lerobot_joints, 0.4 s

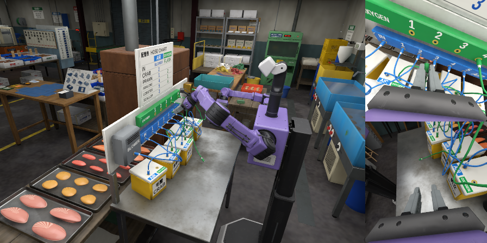R joints 106 95 75 98 107 101 -115, 428 -388 229, 8 76 -64, 100 -9 1, 28. L joints 130 22 70 95 -77 -85 -69, 612 53 384, 75 7 -66, 16 -98 8, 12. Torso joints 795. Base. Camera 103 1255 929, 32 -84 -43, -93 -37 3
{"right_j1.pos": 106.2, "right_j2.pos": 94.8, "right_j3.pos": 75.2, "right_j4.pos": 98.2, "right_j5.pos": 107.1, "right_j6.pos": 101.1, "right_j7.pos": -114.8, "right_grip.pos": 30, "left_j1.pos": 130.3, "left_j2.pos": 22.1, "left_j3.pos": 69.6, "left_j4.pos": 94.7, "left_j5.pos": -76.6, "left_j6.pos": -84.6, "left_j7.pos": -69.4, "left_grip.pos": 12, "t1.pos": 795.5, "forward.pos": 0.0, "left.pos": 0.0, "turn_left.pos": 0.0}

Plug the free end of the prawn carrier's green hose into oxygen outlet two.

{"right_j1.pos": 106.1, "right_j2.pos": 94.8, "right_j3.pos": 75.1, "right_j4.pos": 98.2, "right_j5.pos": 107.1, "right_j6.pos": 101.1, "right_j7.pos": -114.9, "right_grip.pos": 30, "left_j1.pos": 125.9, "left_j2.pos": 23.0, "left_j3.pos": 71.6, "left_j4.pos": 90.8, "left_j5.pos": -82.0, "left_j6.pos": -79.0, "left_j7.pos": -84.7, "left_grip.pos": 0, "t1.pos": 795.8, "forward.pos": 0.0, "left.pos": 0.0, "turn_left.pos": 0.0}
